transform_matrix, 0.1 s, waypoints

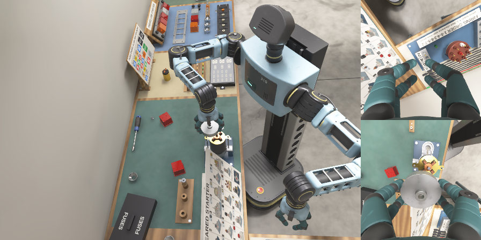R 389 9 1090, 0 0 -100, -87 50 0, 62, tips 19 -39 130, 19 40 131, -19 40 131, -19 -39 131. L 383 493 1088, 4 14 -99, -47 88 10, 15, tips 19 16 131, 19 -16 131, -19 -15 131, -19 15 131. Base. Camera 725 633 2124, -19 -57 -80, -85 51 -16
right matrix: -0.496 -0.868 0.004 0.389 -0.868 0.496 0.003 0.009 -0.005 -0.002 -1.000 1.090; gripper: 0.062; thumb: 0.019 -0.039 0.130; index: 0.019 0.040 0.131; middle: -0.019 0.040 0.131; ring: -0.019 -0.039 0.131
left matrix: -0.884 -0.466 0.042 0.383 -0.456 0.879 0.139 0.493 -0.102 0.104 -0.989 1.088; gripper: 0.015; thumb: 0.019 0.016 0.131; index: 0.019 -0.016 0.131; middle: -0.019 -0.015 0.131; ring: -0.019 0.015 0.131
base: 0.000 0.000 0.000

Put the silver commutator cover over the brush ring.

right matrix: -0.497 -0.868 0.002 0.392 -0.868 0.497 0.002 0.009 -0.003 -0.001 -1.000 1.089; gripper: 0.046; thumb: 0.019 -0.020 0.127; index: 0.019 0.006 0.124; middle: -0.018 0.007 0.123; ring: -0.018 -0.005 0.123
left matrix: -0.884 -0.465 0.043 0.385 -0.455 0.879 0.139 0.494 -0.103 0.103 -0.989 1.086; ring: -0.019 0.016 0.131
base: -0.035 0.028 -0.099
